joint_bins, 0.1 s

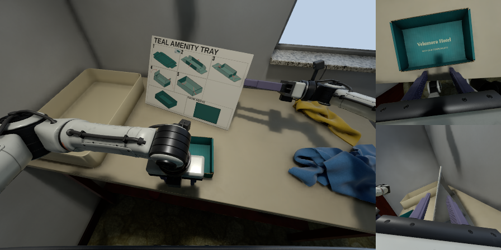R joints 73 48 -96 50 8 66 -82, 635 -224 181, 36 93 -7, 79 -35 -50, 50. L joints 68 19 -88 123 61 -97 95, 320 26 37, 13 -1 -99, -10 -100 0, 70. Torso joints 355. Base. Head 0 50. Camera 146 0 519, 64 0 -77, 0 -100 0

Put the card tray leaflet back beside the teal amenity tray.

130 122 123 128 133 122 125 101 128 128 128 128 128 128 128 139 128 128 128 128 128 128
